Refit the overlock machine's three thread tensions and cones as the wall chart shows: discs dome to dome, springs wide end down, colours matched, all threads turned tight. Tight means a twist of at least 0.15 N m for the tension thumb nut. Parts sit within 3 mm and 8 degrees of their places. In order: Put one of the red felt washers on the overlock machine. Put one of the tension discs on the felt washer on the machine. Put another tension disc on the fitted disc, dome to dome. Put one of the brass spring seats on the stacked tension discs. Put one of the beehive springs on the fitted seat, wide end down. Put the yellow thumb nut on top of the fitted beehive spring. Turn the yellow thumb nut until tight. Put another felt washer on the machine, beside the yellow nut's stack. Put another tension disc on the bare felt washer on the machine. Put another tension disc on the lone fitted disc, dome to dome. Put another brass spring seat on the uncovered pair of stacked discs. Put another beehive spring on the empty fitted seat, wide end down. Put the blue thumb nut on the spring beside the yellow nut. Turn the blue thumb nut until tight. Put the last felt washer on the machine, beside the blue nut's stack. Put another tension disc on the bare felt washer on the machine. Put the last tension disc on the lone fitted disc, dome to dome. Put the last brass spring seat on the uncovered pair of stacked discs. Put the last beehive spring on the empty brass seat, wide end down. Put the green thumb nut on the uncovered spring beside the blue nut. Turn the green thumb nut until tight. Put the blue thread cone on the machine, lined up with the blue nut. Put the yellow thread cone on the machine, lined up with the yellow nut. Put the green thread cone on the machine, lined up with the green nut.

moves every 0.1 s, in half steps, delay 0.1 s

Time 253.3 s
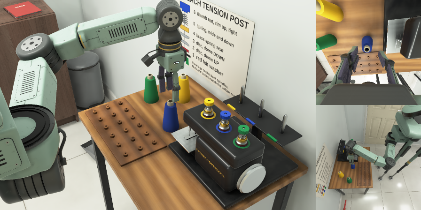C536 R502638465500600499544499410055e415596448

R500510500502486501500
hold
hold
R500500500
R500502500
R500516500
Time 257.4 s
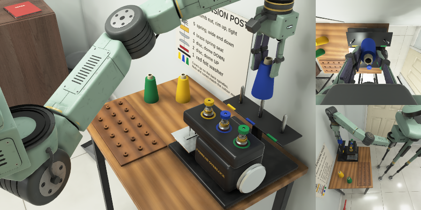C536 R564602436500600500551500414040e480572429

hold
R500502500
hold
hold
R499508502
R497520501
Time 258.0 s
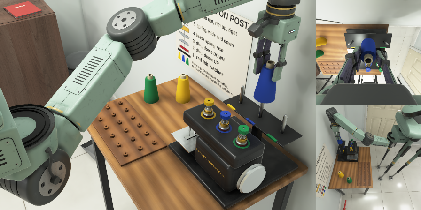C536 R565604436500600500551500414040e480574429

R498534499
R500544500
R500550500
R500554500
R500542500
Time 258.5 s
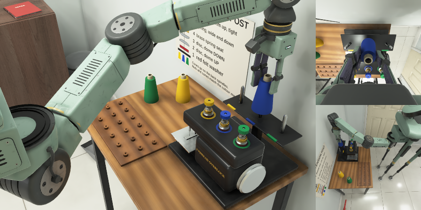C536 R565613436500600500551500414040e478578433

R500530500
R500514500
R500506500500500500515
R500502500
hold
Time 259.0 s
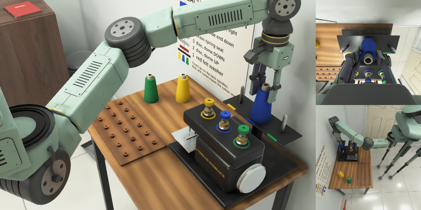C536 R565621436500600500551500414044e477581435

hold
hold
hold
R500486500500494500500
R497470501500490500500
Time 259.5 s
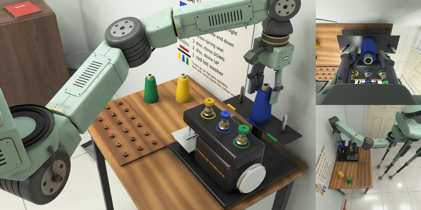C536 R565621436500600500552500414055e477581435

R493450508500490500500
R486440519500490500500
R470442541500490500500
R455456563500490500500
R443478579500490500500
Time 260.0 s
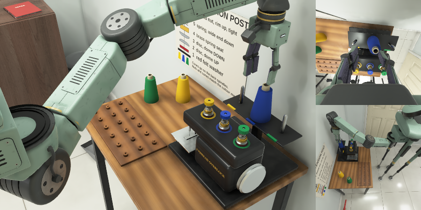C536 R560607443500600500560500420055e476576433

R440498582500490500500
R440512582500490500500
R440522582500488500500
R442528578500488500500
R444532577499490502500
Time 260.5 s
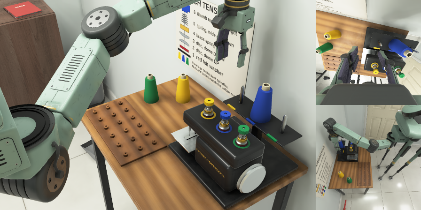C536 R544609464501600500568499426055e463576439

R444538577501490503500
R444542577502490501500
R445544575500490500500
R447546573500490500500
R450550572502490501500
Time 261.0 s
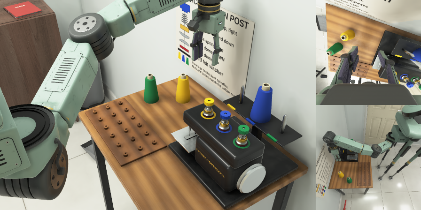C536 R529619485500600499574500433055e453582445

R448554571502488501500
R452556566500488500500
R456554559500490500500
R467550544502490501500
R478544531502490501500
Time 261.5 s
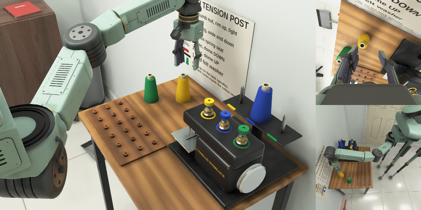C536 R517634502500600499580500441055e447590448

R486534517500490500500
R496522507501490498500
R499510502
hold
hold
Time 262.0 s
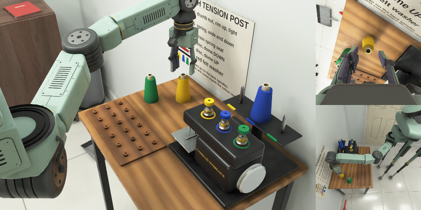C536 R514640505501600500585499447055e445593449

R501516498
R501532498
R500544500
R499546502
R500538500
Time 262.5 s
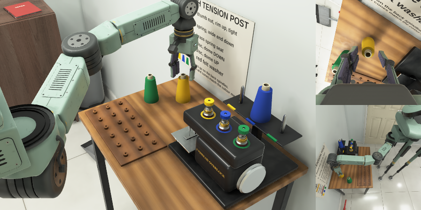C536 R514647505500600500585500447055e444596450

R500528500
R500516500
R500510500500500500478
hold
hold
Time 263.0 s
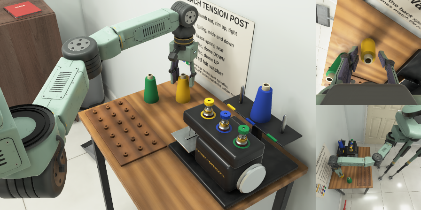C536 R514653505500600500585500447054e443600450

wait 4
R500500500500500500492
hold
hold
R500492500
R501482498
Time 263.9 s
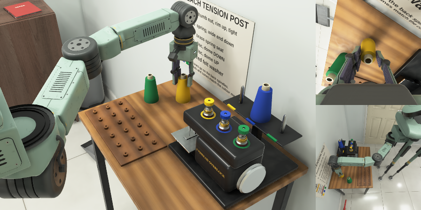C536 R514653505500600500585500447040e443600450

R501466496500506500500
R505454491500510500500
R517440478500512500500
R531434464500512500500
R539432451499512502500
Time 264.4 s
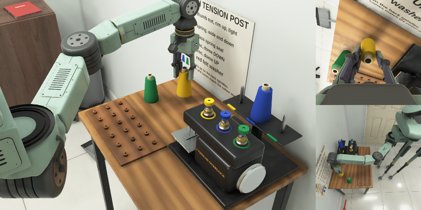C536 R515645504501600500582499443040e444595449

R543432444499512502500
R547434439500514500500
R547436437500514500500
R550438436500512500500
R549440438500512500500
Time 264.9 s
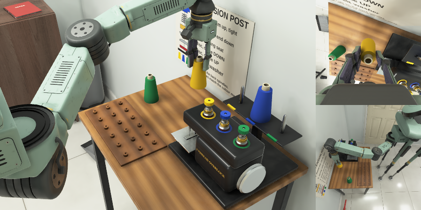C536 R528626488500600500573500432040e450586446

R549444438498512499500
R553442433498512499500
R552446435500512500500
R551450432500514500500
R551454432500512500500
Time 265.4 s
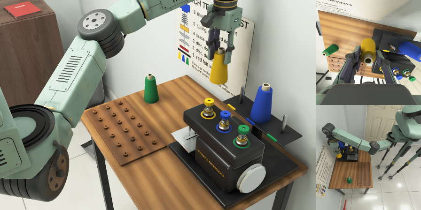C536 R541610471500600500566500424040e461578441

R550460436500512500500
R545474443500512500500
R535490457500512500500
R521506475500512500500
R507512490500512500500
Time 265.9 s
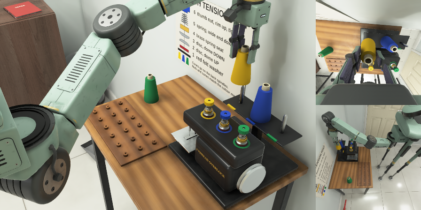C536 R554602455500600500556500417040e472574434

R501510496
hold
hold
hold
R502508501
R502518501
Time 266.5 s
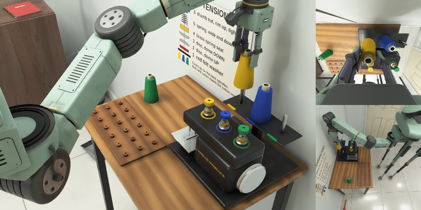C536 R555604453500600500552500414040e473575434

R502532501
R500544500
R500554500
R499554502
R500542500498502499500
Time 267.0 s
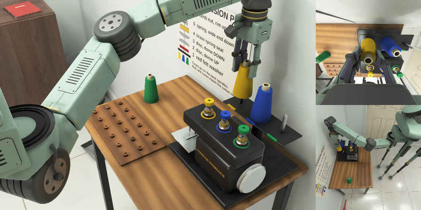C536 R555613453499600500552501415040e470579437

R498528499
R498514499
R500506500500500500515
R500502500
R500502500500498500500
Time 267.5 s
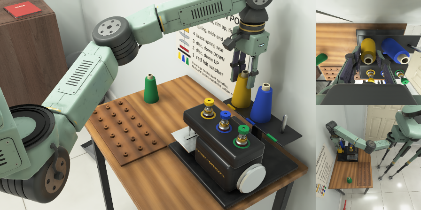C536 R555620454500600500551500414040e469583440

R500500500
hold
hold
hold
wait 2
R500486500500496500500
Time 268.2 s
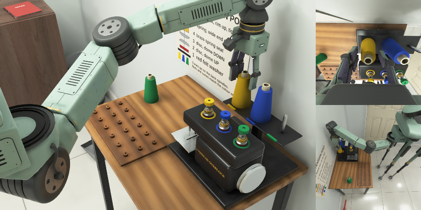C536 R555621454500600500552500415055e469583440

R499470502500492500500
R492452506500490500500
R481442515500490500500
R457444530500490500500
R436456549500490500500
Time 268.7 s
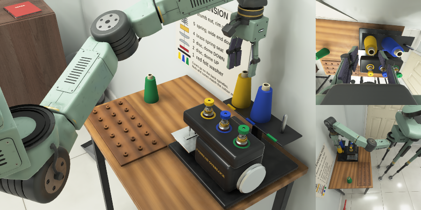C536 R552610456500600500558500419055e469578438

R422476559500490500500e436482515
R417498562500488500500
R417514562500488500500
R419522562500490500500
R420528560499490502500
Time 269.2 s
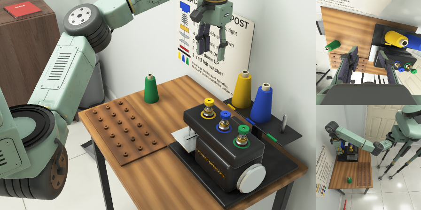C536 R531607472501600500566500425055e452575442

R420534560499490502500
R422538559500490500500
R420542560500490500500
R424542555500490500500
R423546557502488501500
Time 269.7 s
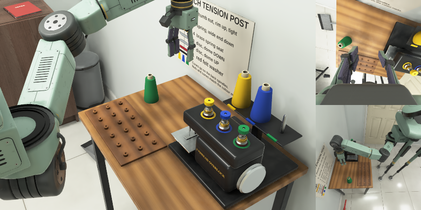C536 R510617488500600500573499432055e435581446

R425552556501490503500
R431552551499490502500
R434556550500490500500
R440554544500490500500
R454550533500490500500
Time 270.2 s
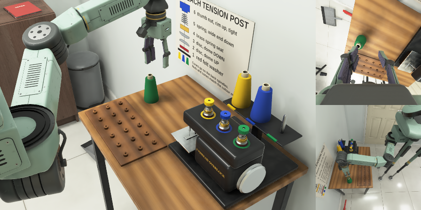C536 R491631502500600500579500439055e422588448

R469544524500488500500
R483534513502488501500
R494522506502490501500
R500510500
hold
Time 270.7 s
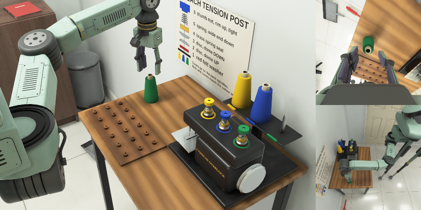C536 R485640506500600500585500447055e417593448

R500500500
hold
R500502500
R500516500
R500532500
R500542500
R498546499
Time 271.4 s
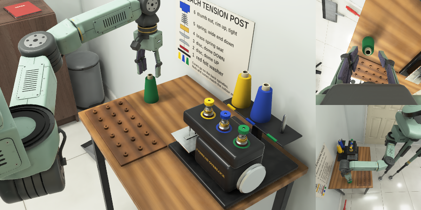C536 R485644506500600500585500447055e417595448

R498540499
R500528500
R500516500
R500510500500500500478
hold
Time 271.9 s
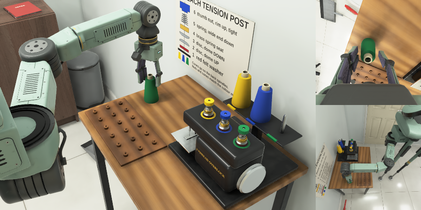C536 R485652506500600500585500447055e415599449

hold
hold
hold
R500492500
R500482500500500500492
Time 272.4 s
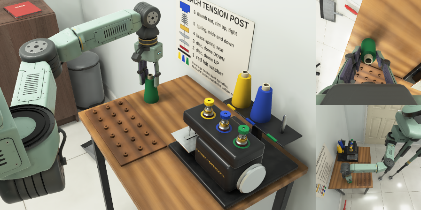C536 R485653506500600500585500447040e415600449

R503466499500504500500
R506454496500506500500
R518440483500508500500
R531432470500508500500
R543428457500508500500
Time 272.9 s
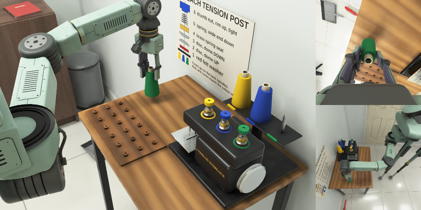C536 R486643505500600500583500444040e417595448

R552430449500508500500
R557434445500508500500
R560436444498508499500
R561438442498508499500
R561442442500508500500
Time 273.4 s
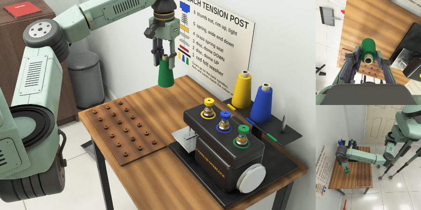C536 R500625491500600500578500437040e424585447

R564444438500508500500
R566446437500508500500
R569448436500508500500
R566452439500508500500
R566452437498508499500
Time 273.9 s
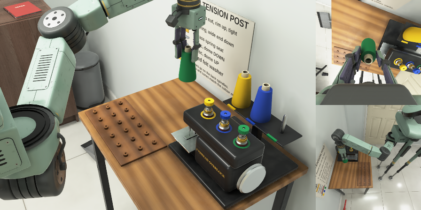C536 R518610475500600500573500432040e437577445

R567454435498508499500
R567456433500506500500
R569460434500508500500
R569462434500508500500
R572464433501508498500
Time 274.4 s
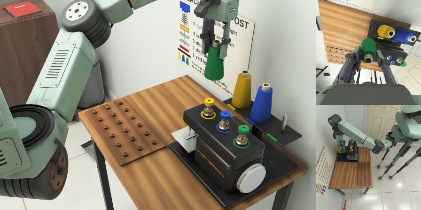C536 R536598457500600500568500427040e454571439

R572468431501508498500
R572470431500508500500
R573476429500508500500
R576484428501508498500
R575494429501508498500
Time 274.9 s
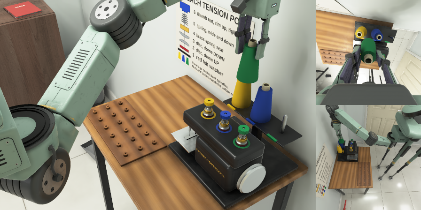C536 R555590439499600499562500422040e474567429

R572508431501508498500
R564530438500506500500
R554546450500506500500
R533552469501508498500
R516550482501508498500
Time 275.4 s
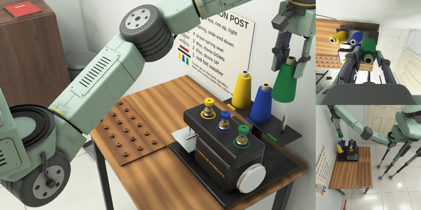C536 R573595422499600500557500418040e491569418

R504538493500508500500
R503522499500508500500
R500510500
hold
hold
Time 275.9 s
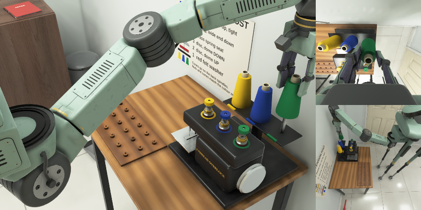C536 R575604419500600500551500414040e490573421

hold
R500508500
R500520500
R500534500
R499544502e491514516
R500552500e488518519
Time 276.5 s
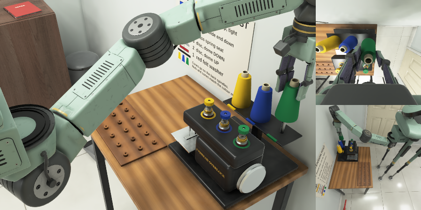C536 R575608419500600500551500414040e490575423

R500554500e489522520
R500544500e493518515
R500530500
R498514499
R498506499500500500515
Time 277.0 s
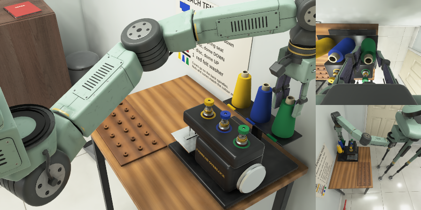C536 R575620419500600500552500414040e488580427

R500502500
hold
hold
hold
hold
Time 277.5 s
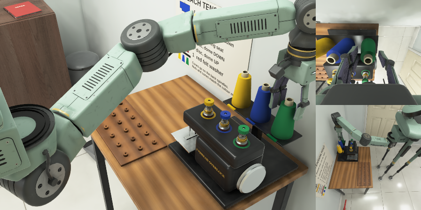C536 R575621419500600500552500414055e488580427

R500486500
R498472499
R486456491
R470448482
R443448467
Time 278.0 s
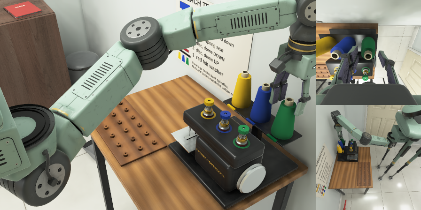C536 R574616419500600500552500414055e487578426

R420458454500500500535
R410468446
R407476443497500501500
R412486447
R418494453
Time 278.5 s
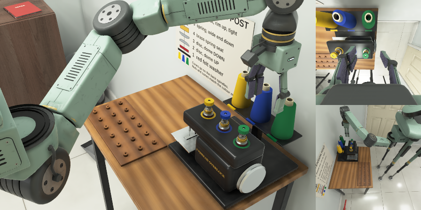C536 R556605408501600501552500414065e471570433

R432504462
R449512469e467496511
R471516480e479498506
R488516492
R497510497
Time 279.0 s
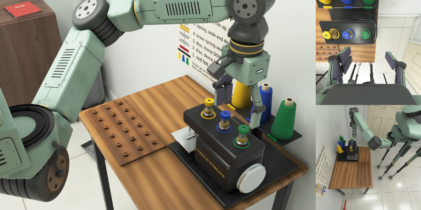C536 R538606397501600501552500414090e460568437

hold
R500500500
hold
hold
hold
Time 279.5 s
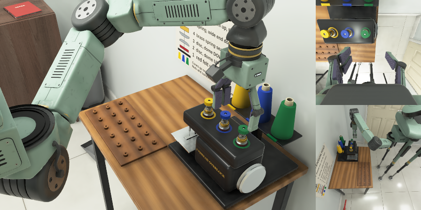C536 R538607397500600500552500414090e460569437

hold
hold
hold
hold
hold
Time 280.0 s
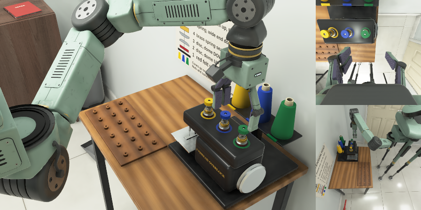C536 R538607397500600500552500414090e460569437

hold
hold
hold
hold
hold
